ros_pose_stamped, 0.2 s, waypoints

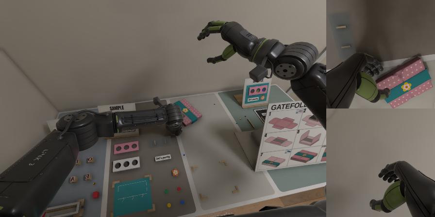R 519 -204 1209, 64 44 -63, 52 36 77, 60, tips 15 9 124, 21 85 126, 3 84 126, -12 85 121, -28 87 109. L 505 -146 842, 57 -64 -51, 18 -51 84, 44, tips 15 -16 124, 21 -77 125, 4 -74 125, -12 -77 121, -28 -80 109. Base. Head -7 49. Camera 100 -12 1424, 65 -8 -76, -12 -99 0
right_pose: {position: {x: 0.5193, y: -0.2043, z: 1.2092}, orientation: {x: 0.418, y: 0.801, z: 0.378, w: 0.200}}
right_gripper: {position: 0.0603}
right_thumb: {thumb_x: 0.0150, thumb_y: 0.0092, thumb_z: 0.1242}
right_index: {index_x: 0.0211, index_y: 0.0846, index_z: 0.1257}
right_middle: {middle_x: 0.0034, middle_y: 0.0844, middle_z: 0.1258}
right_ring: {ring_x: -0.0122, ring_y: 0.0848, ring_z: 0.1213}
right_little: {little_x: -0.0276, little_y: 0.0870, little_z: 0.1092}
left_pose: {position: {x: 0.5052, y: -0.1462, z: 0.8417}, orientation: {x: 0.840, y: 0.227, z: 0.223, w: 0.441}}
left_gripper: {position: 0.0442}
left_thumb: {thumb_x: 0.0148, thumb_y: -0.0164, thumb_z: 0.1243}
left_index: {index_x: 0.0211, index_y: -0.0770, index_z: 0.1249}
left_middle: {middle_x: 0.0038, middle_y: -0.0742, middle_z: 0.1250}
left_ring: {ring_x: -0.0124, ring_y: -0.0767, ring_z: 0.1212}
left_little: {little_x: -0.0279, little_y: -0.0797, little_z: 0.1091}
base: {forward: 0.0000, left: 0.0000, turn_left: 0.000}
head: {pan: -0.122, tilt: 0.859}

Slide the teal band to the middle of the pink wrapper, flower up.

right_pose: {position: {x: 0.5197, y: -0.2043, z: 1.2089}, orientation: {x: 0.419, y: 0.801, z: 0.378, w: 0.200}}
right_gripper: {position: 0.0604}
right_thumb: {thumb_x: 0.0155, thumb_y: 0.0092, thumb_z: 0.1243}
right_index: {index_x: 0.0211, index_y: 0.0848, index_z: 0.1257}
right_middle: {middle_x: 0.0034, middle_y: 0.0843, middle_z: 0.1254}
right_ring: {ring_x: -0.0121, ring_y: 0.0848, ring_z: 0.1212}
right_little: {little_x: -0.0276, little_y: 0.0872, little_z: 0.1091}
left_pose: {position: {x: 0.5021, y: -0.1394, z: 0.8395}, orientation: {x: 0.840, y: 0.227, z: 0.223, w: 0.439}}
left_gripper: {position: 0.0465}
left_thumb: {thumb_x: 0.0148, thumb_y: -0.0165, thumb_z: 0.1243}
left_index: {index_x: 0.0211, index_y: -0.0773, index_z: 0.1249}
left_middle: {middle_x: 0.0038, middle_y: -0.0792, middle_z: 0.1250}
left_ring: {ring_x: -0.0125, ring_y: -0.0781, ring_z: 0.1221}
left_little: {little_x: -0.0279, little_y: -0.0793, little_z: 0.1094}
base: {forward: 0.0001, left: -0.0001, turn_left: 0.000}
